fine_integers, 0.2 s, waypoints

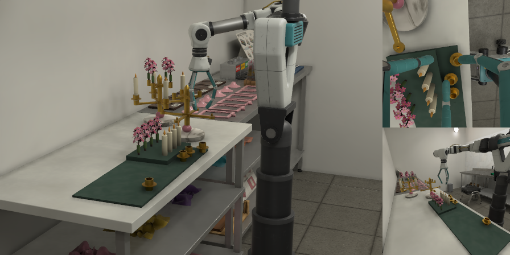R 416 -359 186, 0 0 -100, -81 59 0, 50, tips 0 -32 199, 27 15 199, -27 16 199. Base. Camera -466 1800 728, 38 -89 -26, -92 -39 0
41636,-35850,18637,-14193,28020,-48,5031,0,-3204,19925,2702,1544,19940,-2728,1577,19920,0,0,0

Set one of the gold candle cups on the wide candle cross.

39298,-32879,13287,-16851,26502,-16,5016,0,-3212,19923,2714,1562,19939,-2706,1601,19917,2,16,0
